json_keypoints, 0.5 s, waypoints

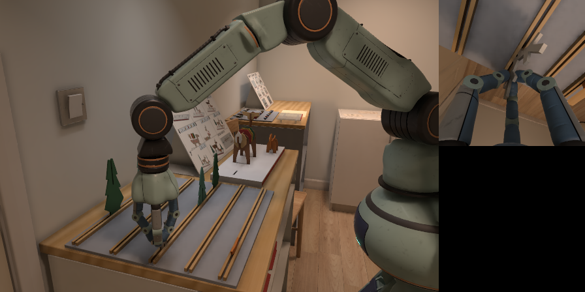R 494 325 58, 0 0 -100, -100 2 0, 7, tips 0 -12 147, 8 6 147, -10 6 147. Base. Camera 205 824 422, 29 -91 -29, -95 -30 0
{"arm": {"points": [493.7, 324.4, 178.5, 507.1, 324.5, 58.4, 480.3, 324.9, 58.5], "thumb": [0.0, -12.3, 147.0], "index": [8.4, 5.7, 147.4], "middle": [-9.9, 6.3, 147.3]}, "base": [0.0, 0.0, 0.000]}

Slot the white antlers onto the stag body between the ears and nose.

{"arm": {"points": [493.2, 317.4, 205.3, 523.9, 316.9, 85.3, 462.3, 318.4, 85.3], "thumb": [0.0, 23.1, 122.3], "index": [-27.0, -16.0, 109.9], "middle": [26.9, -16.9, 111.1]}, "base": [-0.1, 0.0, 0.000]}
